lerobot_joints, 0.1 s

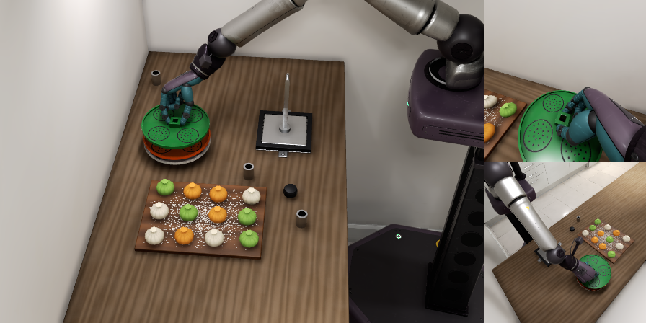R joints -1 66 5 65 -115 -26 129, 742 171 95, -7 50 -87, 99 14 0, 11, tips 15 29 124, 15 66 125, 7 44 66, -9 40 59, -21 40 53. Torso joints 815. Base. Camera 235 1464 1309, 17 -69 -71, -97 -24 0
{"j1.pos": -1.0, "j2.pos": 65.6, "j3.pos": 5.1, "j4.pos": 65.1, "j5.pos": -114.7, "j6.pos": -25.7, "j7.pos": 128.8, "grip.pos": 12, "thumb_x.pos": 14.8, "thumb_y.pos": 28.6, "thumb_z.pos": 124.0, "index_x.pos": 14.8, "index_y.pos": 66.0, "index_z.pos": 125.2, "middle_x.pos": 6.5, "middle_y.pos": 43.6, "middle_z.pos": 66.2, "ring_x.pos": -9.5, "ring_y.pos": 39.9, "ring_z.pos": 58.5, "little_x.pos": -21.2, "little_y.pos": 40.4, "little_z.pos": 53.4, "t1.pos": 815.3, "forward.pos": 0.0, "left.pos": 0.0, "turn_left.pos": 0.0}

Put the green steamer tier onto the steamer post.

{"j1.pos": 0.8, "j2.pos": 59.8, "j3.pos": 6.8, "j4.pos": 72.6, "j5.pos": -113.2, "j6.pos": -24.6, "j7.pos": 125.7, "grip.pos": 0, "thumb_x.pos": 17.8, "thumb_y.pos": 49.6, "thumb_z.pos": 117.0, "index_x.pos": 18.8, "index_y.pos": 45.0, "index_z.pos": 118.2, "middle_x.pos": 6.5, "middle_y.pos": 43.6, "middle_z.pos": 63.2, "ring_x.pos": -9.5, "ring_y.pos": 41.0, "ring_z.pos": 57.2, "little_x.pos": -21.2, "little_y.pos": 41.4, "little_z.pos": 51.4, "t1.pos": 815.6, "forward.pos": -0.1, "left.pos": 0.2, "turn_left.pos": 0.0}
